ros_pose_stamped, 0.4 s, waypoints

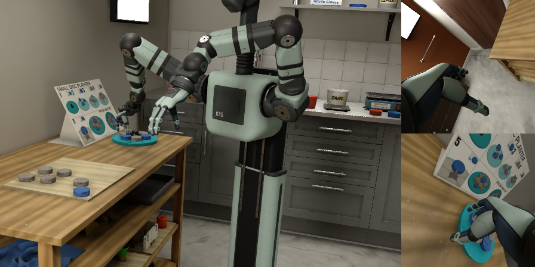R 121 -613 82, -1 1 -100, -9 -100 -1, 44, tips 13 1 105, 12 78 105, 5 37 62, -8 34 55. L 516 84 278, 0 0 -100, -100 0 0, 81, tips 13 10 103, 18 -89 104, 3 -89 105, -11 -90 102. Base. Camera 1334 951 549, -73 -65 -23, -68 73 6
right_pose: {position: {x: 0.1207, y: -0.6131, z: 0.0821}, orientation: {x: -0.999, y: 0.046, z: 0.005, w: 0.003}}
right_gripper: {position: 0.0440}
right_thumb: {thumb_x: 0.0129, thumb_y: 0.0006, thumb_z: 0.1046}
right_index: {index_x: 0.0124, index_y: 0.0777, index_z: 0.1053}
right_middle: {middle_x: 0.0054, middle_y: 0.0368, middle_z: 0.0621}
right_ring: {ring_x: -0.0082, ring_y: 0.0339, ring_z: 0.0551}
left_pose: {position: {x: 0.5156, y: 0.0843, z: 0.2781}, orientation: {x: -0.707, y: 0.707, z: 0.001, w: 0.000}}
left_gripper: {position: 0.0806}
left_thumb: {thumb_x: 0.0126, thumb_y: 0.0103, thumb_z: 0.1033}
left_index: {index_x: 0.0178, index_y: -0.0890, index_z: 0.1043}
left_middle: {middle_x: 0.0034, middle_y: -0.0895, middle_z: 0.1053}
left_ring: {ring_x: -0.0106, ring_y: -0.0901, ring_z: 0.1021}
base: {forward: 0.0000, left: 0.0000, turn_left: 0.000}

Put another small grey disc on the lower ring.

right_pose: {position: {x: 0.2576, y: -0.5564, z: 0.0766}, orientation: {x: -0.996, y: 0.093, z: 0.007, w: 0.003}}
right_thumb: {thumb_x: 0.0129, thumb_y: 0.0007, thumb_z: 0.1046}
right_index: {index_x: 0.0124, index_y: 0.0779, index_z: 0.1053}
right_middle: {middle_x: 0.0055, middle_y: 0.0369, middle_z: 0.0619}
right_ring: {ring_x: -0.0082, ring_y: 0.0343, ring_z: 0.0545}
left_pose: {position: {x: 0.5159, y: 0.0845, z: 0.2779}, orientation: {x: -0.707, y: 0.707, z: 0.001, w: 0.000}}
